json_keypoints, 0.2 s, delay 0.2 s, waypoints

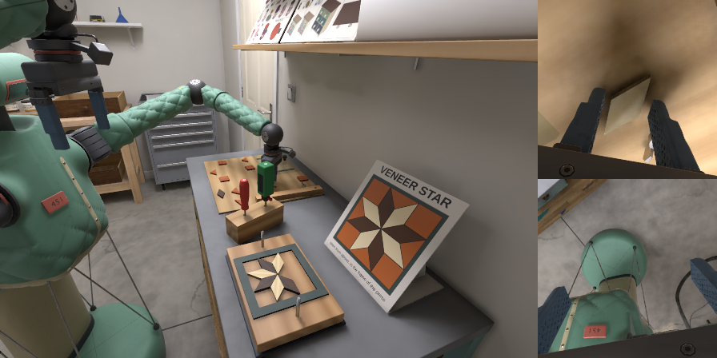R 429 -204 410, 0 0 -100, 0 -100 0, 110. L 776 338 32, 0 0 -100, -41 -91 0, 41. Camera 783 -668 553, -2 89 -45, 100 2 0
{"right": {"points": [429.5, -203.4, 530.4, 429.2, -138.6, 410.3, 429.2, -268.6, 410.5]}, "left": {"points": [776.2, 338.2, 151.6, 763.6, 310.3, 31.7, 788.4, 366.1, 31.6]}}

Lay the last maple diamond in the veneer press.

{"right": {"points": [429.7, -202.9, 530.3, 429.6, -138.1, 410.2, 429.6, -268.1, 410.4]}, "left": {"points": [776.0, 338.8, 144.9, 763.6, 310.9, 24.9, 787.8, 366.9, 24.9]}}
